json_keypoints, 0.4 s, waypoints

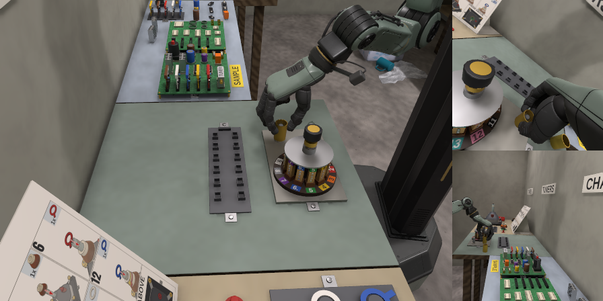R 400 278 54, 2 -1 -100, 98 18 1, 20, tips 20 36 148, 31 74 150, 7 76 150, -14 52 67. Camera 454 967 572, 9 -74 -66, -99 -12 1
{"arm": {"points": [398.7, 279.0, 174.4, 380.7, 274.7, 54.1, 420.3, 281.8, 54.7], "thumb": [19.8, 35.8, 148.0], "index": [30.8, 74.5, 149.6], "middle": [7.4, 76.0, 149.6], "ring": [-13.6, 51.6, 67.1]}}

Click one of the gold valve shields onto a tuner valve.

{"arm": {"points": [397.2, 279.5, 168.5, 386.9, 276.7, 48.3, 411.4, 281.1, 48.7], "thumb": [20.6, 49.2, 144.1], "index": [29.7, 67.9, 147.7], "middle": [7.3, 69.2, 146.9], "ring": [-13.6, 51.5, 67.8]}}
